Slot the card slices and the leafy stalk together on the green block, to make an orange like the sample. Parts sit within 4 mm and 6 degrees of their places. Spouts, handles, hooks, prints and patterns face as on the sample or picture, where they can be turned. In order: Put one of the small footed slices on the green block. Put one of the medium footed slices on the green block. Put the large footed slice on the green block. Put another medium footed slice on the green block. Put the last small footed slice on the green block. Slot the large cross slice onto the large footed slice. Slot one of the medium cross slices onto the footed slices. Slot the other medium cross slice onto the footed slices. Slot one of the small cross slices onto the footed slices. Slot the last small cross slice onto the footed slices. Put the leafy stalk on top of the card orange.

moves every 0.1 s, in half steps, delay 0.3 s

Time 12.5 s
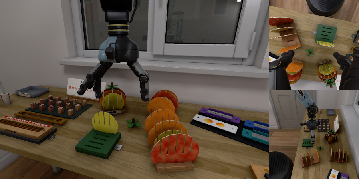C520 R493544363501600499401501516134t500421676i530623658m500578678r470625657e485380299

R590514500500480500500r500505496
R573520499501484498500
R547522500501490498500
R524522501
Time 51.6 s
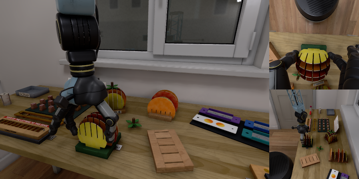C520 R468568344501600499405501530095t500437676i530611668m500556678r470610667e474387315

hold
R500502500
hold
Rt500503500m500496500
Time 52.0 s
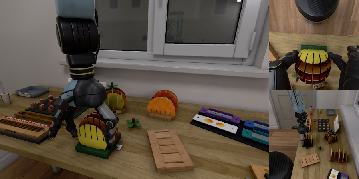C520 R468570344502600498405502530095t500437676i530611668m500556678r470610667e473389317

R500500500t500501500m500499500
R500498500t500499500m500501500
hold
R500496500t500499500m500501500
R500484500t500498500m500501500
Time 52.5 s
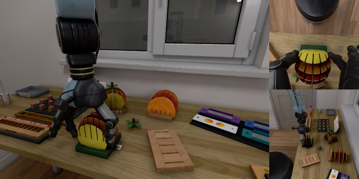C520 R468570344502600498405502530096t500437676i530611668m500556678r470610667e473389317

R500468500t500496500m500503500
R500442500t500494500i500504497m500508500r500505497
R502420504t500492500i500509493m500511500r500509494
R520410520t500489500i500511492m500512500r500510493e520448420
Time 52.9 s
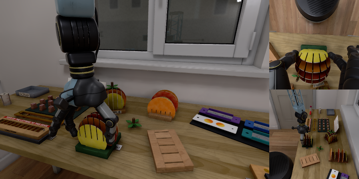C520 R468568344502600498405502530098t500436676i530611668m500557678r470610667e473388316

R540418537t500489500i500509493m500512500r500509493e524464431
R559442559500502503500t500490500i500506495m500511500
R573464572500504503500t500491500m500510500r500504497
R580480580t500496500
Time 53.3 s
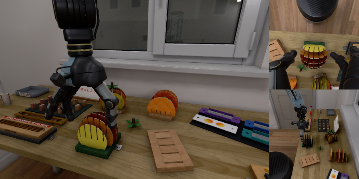C520 R469554346502600499405503530117t500428676i530618662m500568678r470618662e476378302

R580490580500504500500t500497500i500502498
R579496579
R580500580
R580502580503502500500
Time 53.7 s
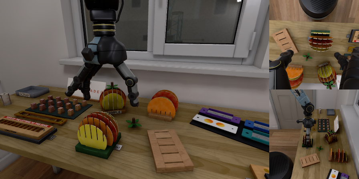C520 R483544359501600499405501532140t500417676i530623659m500581678r470625657e485379296

R580502580503504500500
R581500578
R580500580500504500500
R579502579
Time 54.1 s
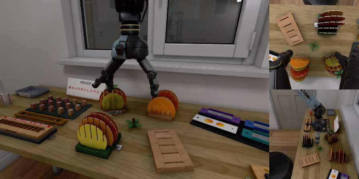C520 R499544376501600499406501533142t500416676i530623659m500582678r470625657e495388300

R576504579503502500500
R575508576503502500500
R572514574501504498500e527572535
R563520562
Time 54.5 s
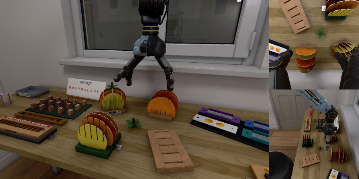C520 R516544392500600498407500536143t500416676i530623659m500582678r470625657e502400306

R550522550
R532524531
R515522516
R505516506
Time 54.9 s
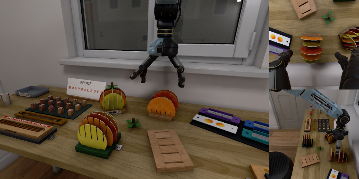C520 R531547407499600499407500537143t500416676i530623659m500582678r470625657e508415313

hold
hold
hold
R498514499t500504500i500502498m500497500
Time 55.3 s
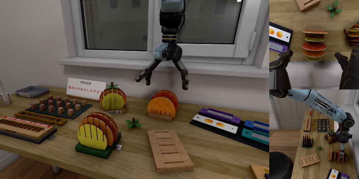C520 R536551412500600499407500537143t500416676i530623659m500582678r470625657e509422317

R498532499t500504501i500501499m500495501
R497556498t500502500i500502498m500499500
R498568499m500499500
R498570499t500503501i500501499m500494501r500499501
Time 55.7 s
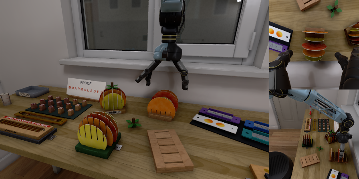C520 R535552412500600499407500537141t500417676i530623659m500581678r470625657e509422317

R500564500t500499500i500503497m500501500r500500499
R498546499503500500500t500503501i500502498m500496501r500499500
R498530499t500500499i500505496m500502499r500501499
R498514499r500503497
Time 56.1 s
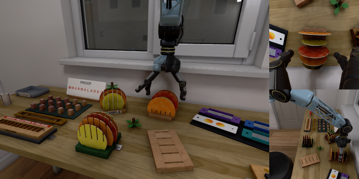C520 R535565412500600499407500538135t500419676i530621660m500578679r470624657e510430320

R500506500i500504497r500503497
Rr500505496
Rr500503497
Rt500502500m500498500r500505496
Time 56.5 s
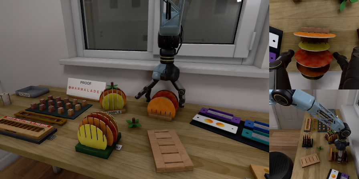C520 R535572411500600500407500538133t500420676i530624658m500577678r470621660e511434321

Rt500506500m500495500
Rt500505500m500495500
Rm500495500
Rt500502500m500495500
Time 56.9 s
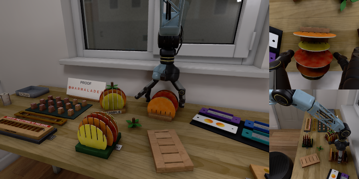C520 R535572412500600500407500538133t500421676i530624658m500577678r470621660e511434321

Rt500498500m500498500
Rt500501501i500498501m500496501r500499501
Ri500496503r500497503
Rt500505501i500496504m500495501r500496503
Ri500499501r500496503
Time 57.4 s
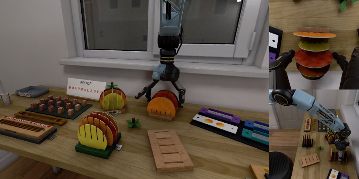C520 R535572411500600500407500538125t500424676i530624658m500572678r470623659e511434321

Rr500497503
R500498500i500499500r500495504
R500488500t500503500i500499501r500495504
R500476500r500497502
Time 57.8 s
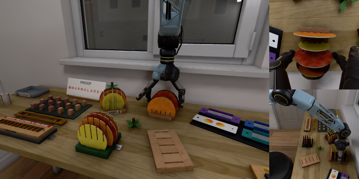C520 R535572411500600500407500538124t500424676i530618663m500571678r470618662e511434321

R500460500i500497502
R500446500i500499501r500499500
R500430500t500503501r500498501
R497420498499502502500e496454479
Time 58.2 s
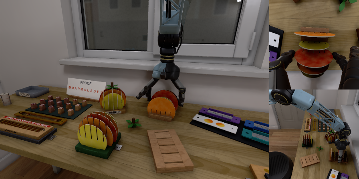C520 R535570412500600500407500538123t500425676i530618663m500571678r470614666e511433321

R486410489500510500500e489436472
R474408475498518499500e479422467
R456422462498528499500e469414467
R446446452500536500500e463416470
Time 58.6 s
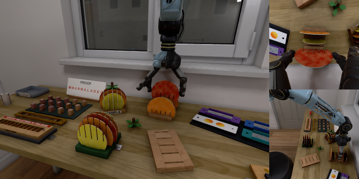C520 R535556411500600500407500538124t500424676i530616665m500571678r470612667e509424318

R441468446500540500500
R439478445499540502500
R439486447499540502500
R442492447498540499500
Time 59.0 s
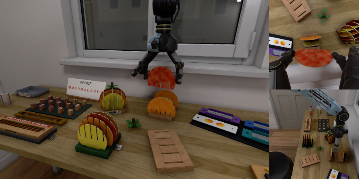C520 R527541404501600501416500554123t500425676i530616664m500571678r470612667e504407311

R441496446498540499500
R438496446500538500500
R441500446499538502500
R442500447497538500500
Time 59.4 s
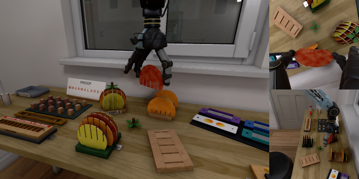C520 R515538393501600501436500576123t500425676i530616664m500571678r470612667e494394307

R439500447498540499500
R439498447500540500500
R441498446500540500500
R442500447498538499500
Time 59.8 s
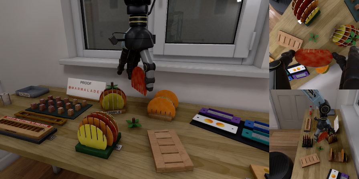C520 R502538382502600500459501591123t500425676i530616664m500571678r470612667e484384305

R439502447498538499500
R439504447500538500500
R442506447500538500500
R444510448498538499500
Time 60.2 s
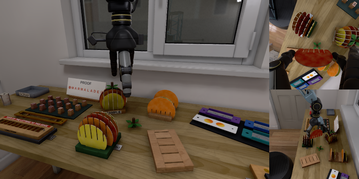C520 R490538371503600500487500599123t500425676i530616664m500571678r470612667e473377303

R449512457498532499500
R459516465500526500500
R474520475500518500500
R485520484499510502500
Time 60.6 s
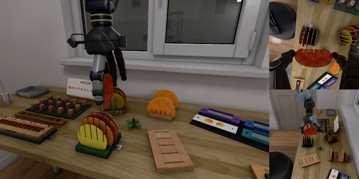C520 R478539360503600500515500599123t500425676i530616664m500571678r470612667e462371301

R490514493497504500500
Re506504502
R500500500500500500500
hold
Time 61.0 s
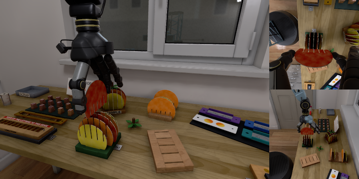C520 R472543354503600499529500596123t500425676i530616664m500571678r470612667e457371303

hold
R499504502
R500508500
R500510500
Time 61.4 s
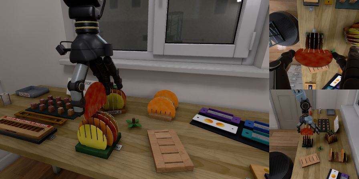C520 R472543354503600498530501595123t500425676i530616664m500571678r470612667e458372303

R500510500
R500512500
R500514500
R500510500
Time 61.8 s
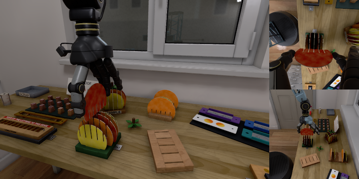C520 R471545354503600498530501595123t500425676i530616664m500571678r470612667e459372304

hold
hold
Rt500505501i500501499m500492501
Rt500512501i500500499m500481501r500498501
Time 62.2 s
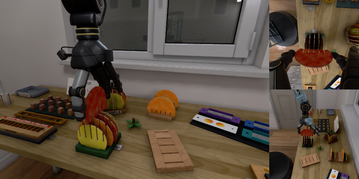C520 R472547354503600498530501595123t500425676i530616664m500571678r470612667e459374306

R500502500t500521502i500498501m500468500r500495503
R500504500t500524502i500497502m500464500r500492505
R500512500t500524501i500498501m500464499r500492505
R500520500t500525501i500499500m500464499r500492505
R500526500r500492504
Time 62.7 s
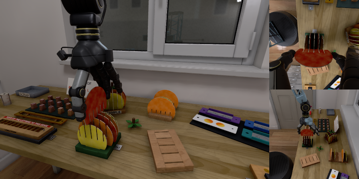C520 R472547354503600498530501595121t500426676i530612667m500570678r470610668e459374306

R500526500i500503498
R500522500
R500516500t500523501r500497501
R500508500
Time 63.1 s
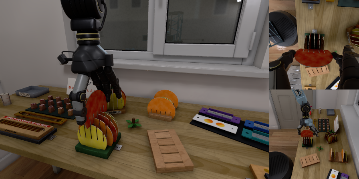C520 R471551354503600498530501595120t500426676i530604673m500569678r470600674e460376309

hold
hold
hold
R500510500
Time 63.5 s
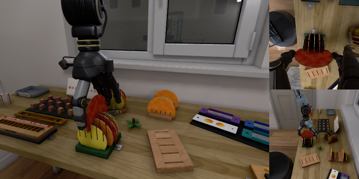C520 R471554354503600498530501595120t500426676i530605672m500570678r470595676e460378312

R500520500
R500526500
R500526500
R500526500
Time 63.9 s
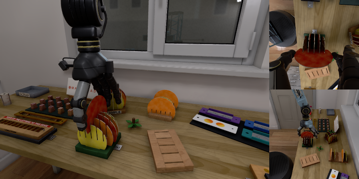C520 R471555354503600499530500595120t500426676i530605672m500570678r470595676e460379312

R500526500
R501522498
R500514500
R500508500
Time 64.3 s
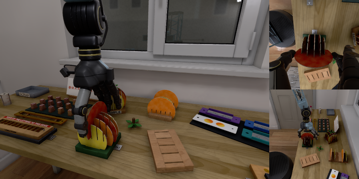C520 R471561354503600498530501595120t500426676i530605672m500570678r470595676e461382316

R500508497499500502500
hold
hold
R500498500
